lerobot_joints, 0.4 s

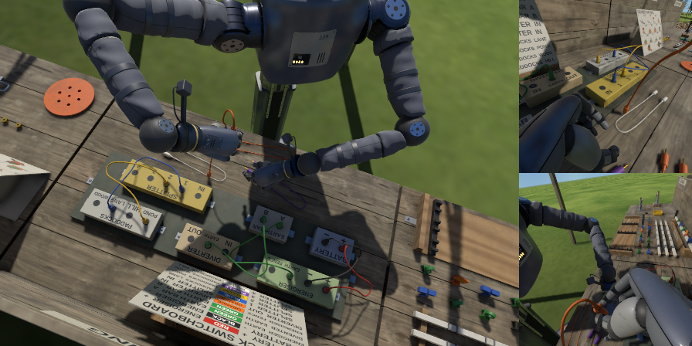R joints -17 113 9 112 -15 70 141, 337 -257 403, -58 34 -74, 50 87 0, 3, tips 13 34 125, 16 58 127, 6 46 62, -10 43 56, -22 42 51. L joints 66 10 -106 93 90 -21 24, 310 -188 115, -59 -33 -74, -49 87 0, 16, tips 15 -25 124, 15 -69 125, 7 -43 74, -10 -40 66, -22 -39 60. Torso joints 853. Base. Camera 765 -330 1081, -41 16 -90, 19 98 9
{"right_j1.pos": -17.0, "right_j2.pos": 113.4, "right_j3.pos": 9.5, "right_j4.pos": 112.0, "right_j5.pos": -15.1, "right_j6.pos": 70.3, "right_j7.pos": 140.8, "right_grip.pos": 3, "right_thumb_x.pos": 13.4, "right_thumb_y.pos": 34.0, "right_thumb_z.pos": 124.7, "right_index_x.pos": 16.4, "right_index_y.pos": 58.0, "right_index_z.pos": 126.7, "right_middle_x.pos": 6.3, "right_middle_y.pos": 45.6, "right_middle_z.pos": 62.5, "right_ring_x.pos": -10.3, "right_ring_y.pos": 43.2, "right_ring_z.pos": 55.9, "right_little_x.pos": -22.0, "right_little_y.pos": 41.7, "right_little_z.pos": 50.5, "left_j1.pos": 65.7, "left_j2.pos": 10.4, "left_j3.pos": -106.4, "left_j4.pos": 93.1, "left_j5.pos": 90.5, "left_j6.pos": -21.4, "left_j7.pos": 24.3, "left_grip.pos": 17, "left_thumb_x.pos": 15.4, "left_thumb_y.pos": -24.8, "left_thumb_z.pos": 124.2, "left_index_x.pos": 15.3, "left_index_y.pos": -68.7, "left_index_z.pos": 125.4, "left_middle_x.pos": 6.6, "left_middle_y.pos": -43.3, "left_middle_z.pos": 73.7, "left_ring_x.pos": -10.0, "left_ring_y.pos": -40.1, "left_ring_z.pos": 65.8, "left_little_x.pos": -21.5, "left_little_y.pos": -38.6, "left_little_z.pos": 59.7, "t1.pos": 853.3, "forward.pos": 0.0, "left.pos": 0.0, "turn_left.pos": 0.0}

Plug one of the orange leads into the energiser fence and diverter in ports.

{"right_j1.pos": -16.9, "right_j2.pos": 113.3, "right_j3.pos": 9.4, "right_j4.pos": 112.0, "right_j5.pos": -15.2, "right_j6.pos": 70.3, "right_j7.pos": 140.7, "right_grip.pos": 0, "right_thumb_x.pos": 16.7, "right_thumb_y.pos": 46.9, "right_thumb_z.pos": 121.0, "right_index_x.pos": 17.7, "right_index_y.pos": 44.3, "right_index_z.pos": 122.3, "right_middle_x.pos": 6.2, "right_middle_y.pos": 45.6, "right_middle_z.pos": 62.4, "right_ring_x.pos": -10.7, "right_ring_y.pos": 42.7, "right_ring_z.pos": 55.6, "right_little_x.pos": -21.5, "right_little_y.pos": 41.7, "right_little_z.pos": 50.5, "left_j1.pos": 65.9, "left_j2.pos": 10.3, "left_j3.pos": -106.7, "left_j4.pos": 93.1, "left_j5.pos": 90.2, "left_j6.pos": -21.1, "left_j7.pos": 24.7, "left_grip.pos": 17, "left_thumb_x.pos": 15.7, "left_thumb_y.pos": -23.9, "left_thumb_z.pos": 124.2, "left_index_x.pos": 14.5, "left_index_y.pos": -68.5, "left_index_z.pos": 125.5, "left_middle_x.pos": 6.6, "left_middle_y.pos": -43.4, "left_middle_z.pos": 73.9, "left_ring_x.pos": -10.1, "left_ring_y.pos": -40.1, "left_ring_z.pos": 65.5, "left_little_x.pos": -21.3, "left_little_y.pos": -38.6, "left_little_z.pos": 59.7, "t1.pos": 853.8, "forward.pos": 0.0, "left.pos": 0.0, "turn_left.pos": 0.0}
